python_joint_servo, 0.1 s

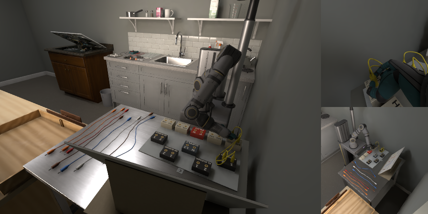R joints -52 35 -51 124 93 91 -76, 344 222 164, -61 60 -51, 70 71 -1, 1, tips 15 29 90, 16 47 92, 6 38 52. Torso joints 548. Base. Camera 1004 188 621, -78 -40 -49, -47 88 1
arm.servo_j([-0.900, 0.618, -0.888, 2.164, 1.625, 1.589, -1.332])
arm.gripper.move(0.001)
arm.move_thumb(0.015, 0.029, 0.090)
arm.move_index(0.016, 0.047, 0.092)
arm.move_middle(0.006, 0.038, 0.052)
torso.move(0.548)
base.move(0.000, 0.000, 0.000)

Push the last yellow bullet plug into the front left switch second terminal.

arm.servo_j([-0.929, 0.596, -0.911, 2.173, 1.611, 1.549, -1.341])
arm.gripper.move(0.000)
arm.move_thumb(0.015, 0.036, 0.087)
arm.move_index(0.017, 0.040, 0.089)
